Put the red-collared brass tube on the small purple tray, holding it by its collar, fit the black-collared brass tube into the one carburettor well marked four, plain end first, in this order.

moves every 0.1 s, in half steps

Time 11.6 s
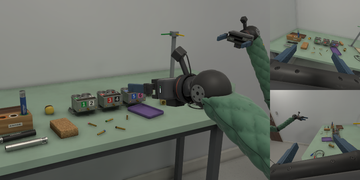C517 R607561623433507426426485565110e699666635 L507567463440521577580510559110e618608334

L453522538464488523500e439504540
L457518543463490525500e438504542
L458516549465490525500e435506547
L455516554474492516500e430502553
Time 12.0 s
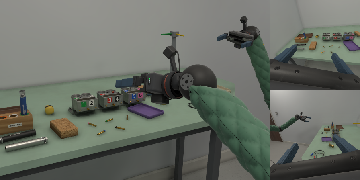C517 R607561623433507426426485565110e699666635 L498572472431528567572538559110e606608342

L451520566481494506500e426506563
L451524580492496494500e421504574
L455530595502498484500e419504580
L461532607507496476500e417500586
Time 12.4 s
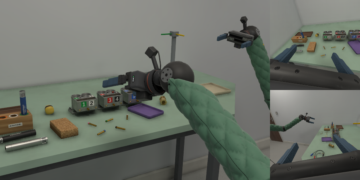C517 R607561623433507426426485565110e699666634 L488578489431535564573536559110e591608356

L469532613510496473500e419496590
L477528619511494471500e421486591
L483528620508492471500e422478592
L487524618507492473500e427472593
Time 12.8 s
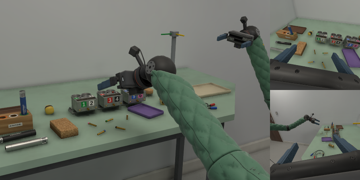C517 R607561624433507426426485565110e699666635 L483584514436545563575517564110e576605374

L491522613505492476500e434470590
L495518611503490478500e435464591
L498514604502490480500e443464587
L501512599500490483500e446458587
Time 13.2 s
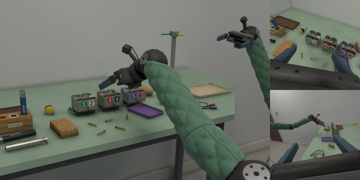C517 R607561624433507426426485565110e699666635 L481589535439552560573506568110e563598392

L502508590499490484500e453456580
L503506583498490486500e457452578
L503504576498488489500e463456577
L504504567496488492500e469460571
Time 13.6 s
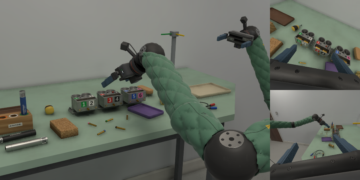C517 R607561624433507426426485565110e699666635 L482591552441559555568500574110e555589407

L505502562497490493500e473460566
L503498554496490495500e476460561
L504498550498490496500e480466559
L503496544497490498500e482464556
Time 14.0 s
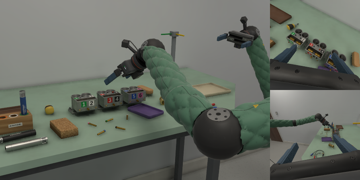C517 R607561624433507426426485565110e699666635 L482592566439563548561499579110e550580418

L503498534497492498500e485466548
L502496528498492499500e489474544
L504496522498494499500e492480536
L502494518500494500500e493484534
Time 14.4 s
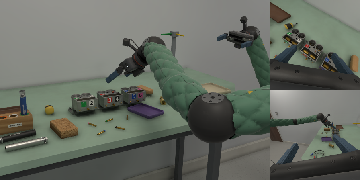C517 R607561624433507426426485565110e699666635 L483592572437564544557500582110e548574426

L502494511500496500500e495490524
L503496507
hold
hold
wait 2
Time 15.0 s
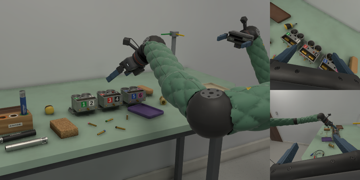C517 R607561624433507426426485565110e699666635 L483591574437564543556500583110e547572428

hold
L504494498
hold
L502494497
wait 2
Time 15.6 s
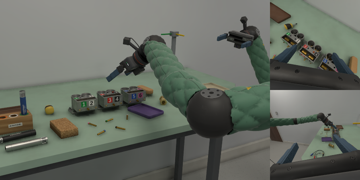C517 R607561624433507426426485565110e699666635 L483591573437564543556500583110e547572428

L500502500496498495460
L495510504494498491460
L489524509488500482460
L482536512483500476460
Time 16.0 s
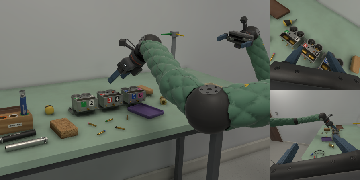C517 R607561624433507426426485565110e699666635 L481594575441570539555500583076e547571432

L481540516481500472460
L482540514482500473465
L486536510485500477500
L492528504490500483500
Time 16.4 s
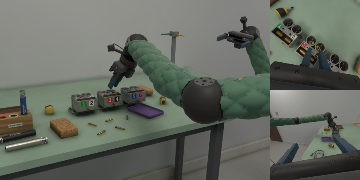C517 R607561624434507426426485565110e699666635 L477604578456585529555500583022e546569443

L498522503
L500516500
L501512498
L502506497
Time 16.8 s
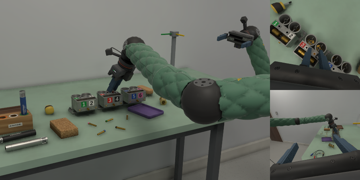C517 R607561624433507426426485565110e699666635 L477607578458587528555500583022e547570446

hold
hold
L501496498500500500478
hold
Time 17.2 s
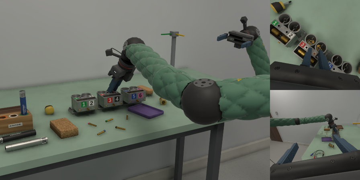C517 R607561624433507426426485565110e699666635 L477608579458587528555500583010e547571446

hold
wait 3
L502494497
L502492497
L502484497
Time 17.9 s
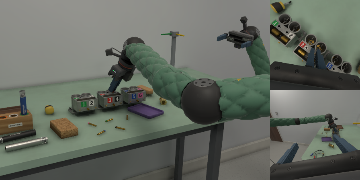C517 R607561624433507426426485565110e699666635 L477607579458587528556500583006e547571446

L502478497
L502474497
L501472498
L501470498
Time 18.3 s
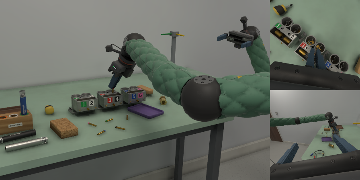C517 R607561624433507426426485565110e699666635 L477604578458587528556500583006e546569446

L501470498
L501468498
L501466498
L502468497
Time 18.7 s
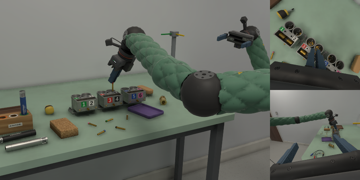C517 R607561624433507426426485565110e699666635 L477597579458587528555500583006e546566446

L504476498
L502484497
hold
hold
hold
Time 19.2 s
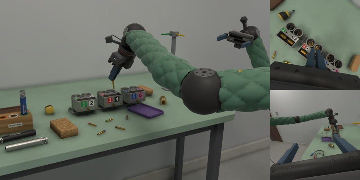C517 R607561624433507426426485565110e699666635 L477595578458587528555500583006e546564446

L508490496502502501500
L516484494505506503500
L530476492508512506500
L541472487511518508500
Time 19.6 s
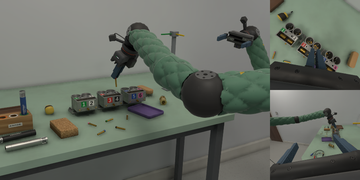C517 R607561624433507426426485565110e699666635 L481592577458584533560499580006e546565442

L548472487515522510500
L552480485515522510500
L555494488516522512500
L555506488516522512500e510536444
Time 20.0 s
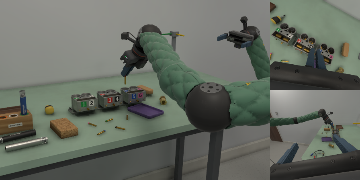C517 R607561624433507426426485565110e699666635 L491589575457576548572496569006e547569430

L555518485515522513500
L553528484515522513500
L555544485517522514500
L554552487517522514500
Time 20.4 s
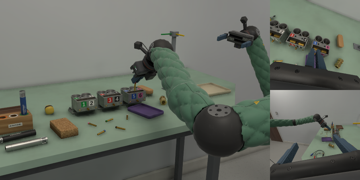C517 R607561624433507426426485565110e699666635 L502597572459566563582497557006e550578417

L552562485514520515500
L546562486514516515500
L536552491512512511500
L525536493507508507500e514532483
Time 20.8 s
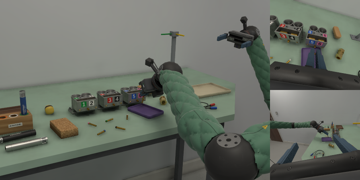C517 R607561624433507426426485565110e699666635 L510608570460557572588499548006e555591408

L512514496
L507502497502502501500
hold
hold
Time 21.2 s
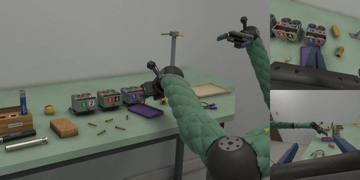C517 R607561624433507426426485565110e699666635 L511610570461556573588500547006e556592406

L500500497500500500507
L500506500
L499512502
L500518503
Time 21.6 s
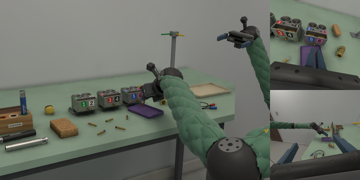C517 R607561624433507426426485565110e699666635 L511612570461556573588500547006e556593407

L500520500
L502520497500500500500
L508516489498500499500
L512514479497500498500
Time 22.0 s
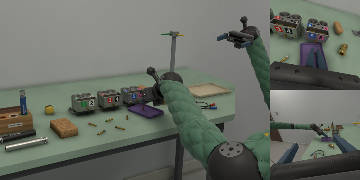C517 R607561624433507426426485565110e699666635 L511616569461556573588500547007e557596406

L515516476
L512518479497500498500
L510520483497500498500
L508522486497500498500e501500496
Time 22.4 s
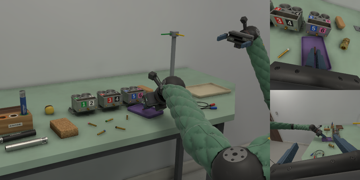C517 R607561624433507426426485565110e699666635 L513620565462559572588500547007e559597403

L507518490496500499500
L505512493496500499513
L503504495498500499500
hold
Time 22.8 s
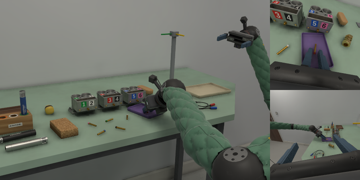C517 R607561624433507426426485565110e699666635 L514623564463560570588500547020e559596402

hold
hold
hold
L501480498
L498466496498500499500
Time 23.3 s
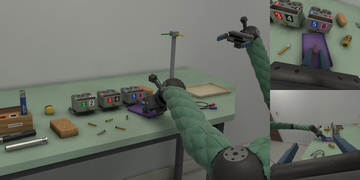C517 R607561624433507426426485565110e699666635 L514621564463560570588500547020e558596402

L487460481490496486500
L475470463482490470516
L459482444472484453500
L451496431462478443500
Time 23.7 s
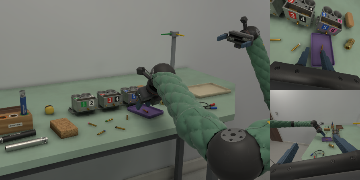C517 R607561624433507426426485565110e699666635 L509617558471574560584490553035e555586403

L445498422456474442500
L447498419452472444500
L447498419449470447500
L447494419447468450500
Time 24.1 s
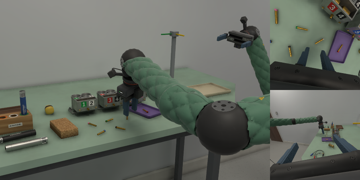C517 R607561624433507426426485565110e699666635 L496617541500597524563481576036e550573411

L449494420445468456500
L451492424443470462500
L463492442455478473500
L478492462470484484500
